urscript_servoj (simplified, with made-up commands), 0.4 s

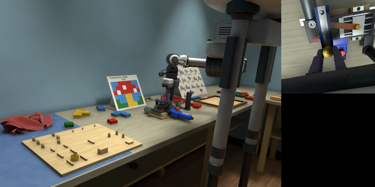R joints 82 88 -90 137 -91 92 46, 559 -77 109, 0 0 -100, 15 -99 0, 24. Torso joints 615. Base. Camera -254 925 397, 71 -68 -20, -68 -73 7
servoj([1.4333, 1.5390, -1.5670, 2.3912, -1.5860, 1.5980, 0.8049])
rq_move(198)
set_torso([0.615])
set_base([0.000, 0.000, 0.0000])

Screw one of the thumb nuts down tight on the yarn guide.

servoj([1.4314, 1.5195, -1.5643, 2.3882, -1.5975, 1.6110, 1.6786])
rq_move(254)
